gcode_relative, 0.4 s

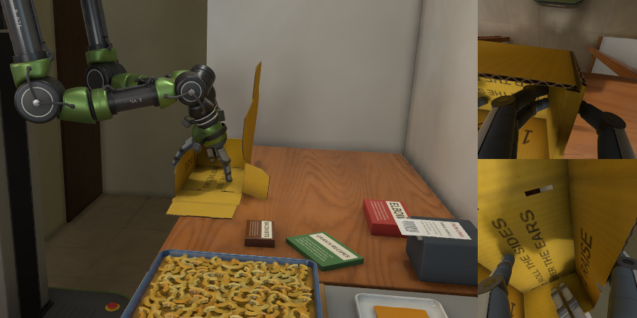R 480 -41 37, -21 36 -91, -96 11 26, 126, tips 0 -76 145, 12 74 147, -12 74 146. L 500 106 31, 21 -8 -97, 0 100 -8, 20, tips 0 19 142, 12 -19 144, -12 -18 144. Base. Camera 690 -1322 419, -9 96 -26, 99 10 3

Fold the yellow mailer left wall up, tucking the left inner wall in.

T1 G91 G1 X0.0 Y0.0 Z0.0 A0.0 B0.0 C0.0 S117.7
T1 M100 (thumb) 0.0 1.2 -0.3
T2 G91 G1 X0.5 Y5.1 Z3.0 A-8.5 B0.4 C-0.1 S2.8
T2 M100 (thumb) 0.0 0.2 1.1
T2 M100 (middle) 0.0 1.1 -0.6
